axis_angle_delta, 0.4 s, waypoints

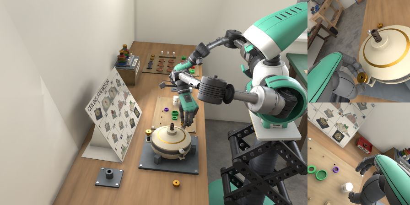R 442 -209 151, 0 1 -100, 100 1 0, 51, tips 15 14 124, 23 80 125, 6 80 125, -10 40 66, -22 39 60. L 407 93 103, 0 2 -100, 49 -87 -1, 18, tips 16 -30 124, 24 -65 125, 6 -61 125, -10 -43 55, -22 -41 51. Base. Camera 456 1283 926, 7 -85 -52, -99 -10 3

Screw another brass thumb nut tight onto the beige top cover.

right position: 0.0 0.0 0.0; gripper: 5.1; thumb: 0.0 0.1 0.0; index: 0.0 0.0 0.0; middle: 0.0 -0.1 0.0; ring: 0.0 0.0 0.0; little: 0.0 0.0 0.0
left position: 0.2 0.0 0.1; rotation: -0.05 -0.04 1.00 11.9; gripper: 1.8; thumb: 0.0 0.1 0.0; index: 0.0 -0.1 0.0; middle: 0.0 -0.1 0.0; ring: 0.0 0.0 0.0; little: 0.1 0.0 0.1
